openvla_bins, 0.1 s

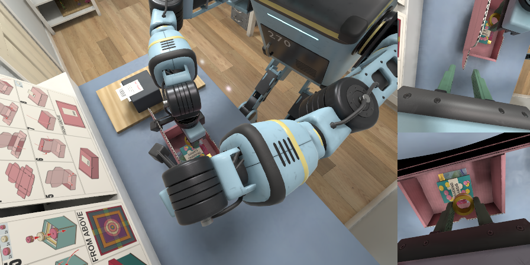R -23 20 663, 6 46 88, -51 -75 43, 39. L -15 124 476, -5 24 97, 85 -51 16, 35. Camera 687, -6 -47 -88

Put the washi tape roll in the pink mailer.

128 129 127 128 128 128 73 128 128 128 128 128 128 80
